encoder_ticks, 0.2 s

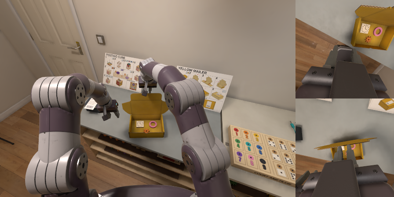R joints -21 44 -3 67 -10 52 25, 622 -6 311, 37 0 -93, 1 -100 0, 15. L joints 4 25 13 98 11 36 -13, 508 194 219, 17 -10 -98, -1 -99 10, 40. Torso joints 738. Base. Camera 27 0 819, 72 -1 -70, -1 -100 0
1809,2554,2012,2808,1939,2640,2332,15,2092,2336,2193,3157,2178,2453,1900,40,738,0,0,2048

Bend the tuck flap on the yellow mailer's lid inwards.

1810,2553,2015,2810,1931,2625,2337,12,2093,2334,2193,3159,2179,2453,1899,40,739,0,0,2048
